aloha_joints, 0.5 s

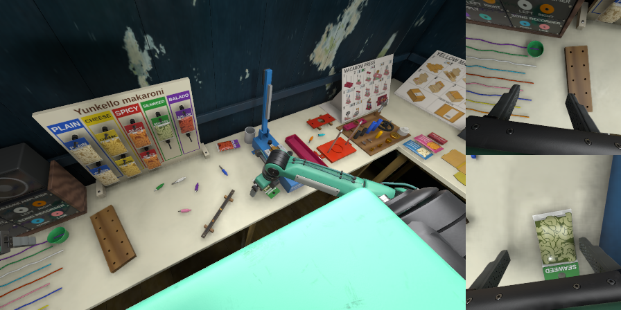R joints 4 51 -31 114 40 -78 24, 450 -323 26, 16 3 -99, 25 -97 1, 110. L joints 103 85 -119 129 64 -63 -130, 472 418 233, 34 0 -94, 0 -100 0, 73. Torso joints 702. Base. Camera 135 -20 748, 57 -28 -77, -43 -90 1
[1.797, 1.491, -2.080, 2.257, 1.115, -1.105, -2.267, 0.66, 0.074, 0.882, -0.533, 1.990, 0.706, -1.370, 0.413, 1.00, 0.702, 0.000, 0.000, 0.000]

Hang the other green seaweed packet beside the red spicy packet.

[1.797, 1.491, -2.080, 2.257, 1.115, -1.105, -2.267, 0.66, 0.073, 0.870, -0.542, 1.964, 0.693, -1.351, 0.403, 1.00, 0.702, 0.000, 0.000, 0.000]
